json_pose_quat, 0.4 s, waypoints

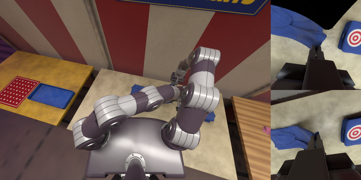R 481 -329 192, 1 0 -100, -27 -96 0, 8. L 334 -287 195, 23 -5 -97, -26 -97 -1, 7. Base. Head 0 60. Camera 9 -3 914, 50 0 -87, 0 -100 0
{"right": {"position": [0.481, -0.329, 0.192], "rotation": [0.000, 0.991, -0.136, 0.004], "gripper": 0.008}, "left": {"position": [0.334, -0.287, 0.195], "rotation": [0.010, 0.984, -0.131, 0.119], "gripper": 0.007}, "base": [0.000, 0.000, 0.000], "head": [0.001, 1.049]}

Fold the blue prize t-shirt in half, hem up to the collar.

{"right": {"position": [0.481, -0.331, 0.199], "rotation": [0.001, 0.991, -0.135, 0.003], "gripper": 0.007}, "left": {"position": [0.334, -0.289, 0.201]}}
